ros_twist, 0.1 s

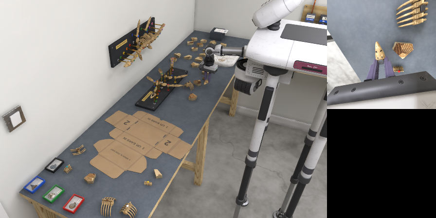R 550 -323 51, 0 0 -100, 100 -8 0, 16. Base. Camera 39 1315 1062, 37 -71 -60, -89 -46 -1

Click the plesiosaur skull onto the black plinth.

twist: {linear: {x: 0.031, y: 0.050, z: 0.059}, angular: {x: 0.00, y: 0.00, z: 0.00}}
gripper: {position: 0.000}
cmd_vel: {linear: {x: 0.000, y: 0.000}, angular: {z: 0.00}}
